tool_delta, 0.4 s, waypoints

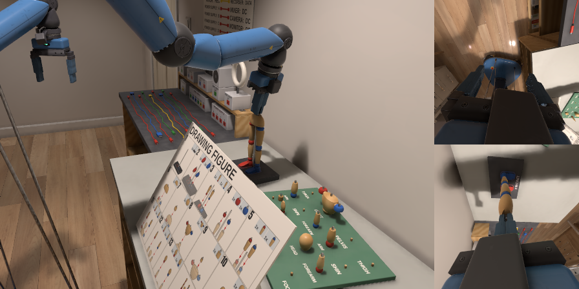R 133 322 991, -16 97 20, -78 0 -63, 5. L -506 264 1070, 0 100 0, 100 0 -1, 94. Base. Camera 1325, 1 41 91, 100 -3 0

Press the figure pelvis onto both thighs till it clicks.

R499501498500500500510 L500500500 B500500500
